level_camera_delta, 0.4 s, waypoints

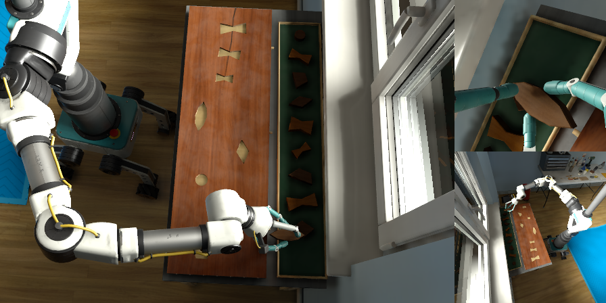R 178 1295 175, 62 77 -10, -77 63 11, 36, tips 0 -23 200, 23 12 200, -22 12 200. Base. Camera 1377, 0 95 31, 100 0 0

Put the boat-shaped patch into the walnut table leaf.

R430500620501445500485t500500500i491498498m507498498 B500500500
